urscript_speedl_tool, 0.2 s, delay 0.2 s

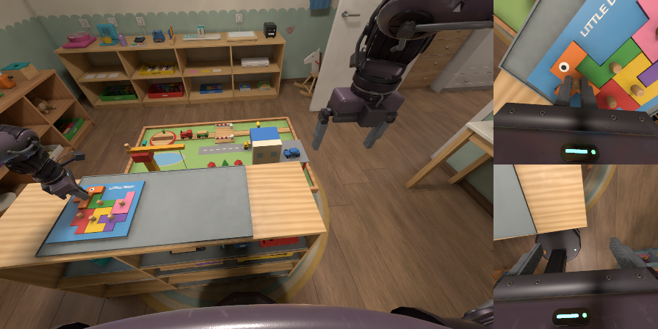R 215 286 311, 0 100 0, 100 0 4, 110. L -591 574 356, 3 100 7, 67 4 -74, 13. Base. Camera 624, -1 76 65, 100 1 0

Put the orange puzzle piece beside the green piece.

speedl(in_tool([0.000, 0.000, 0.000, 0.00, 0.00, 0.00]), a=5) # right
rq_move(0) # right
speedl(in_tool([0.003, -0.001, 0.010, -0.08, -0.11, 0.03]), a=5) # left
rq_move(254) # left
set_base([0.000, 0.000, 0.01])
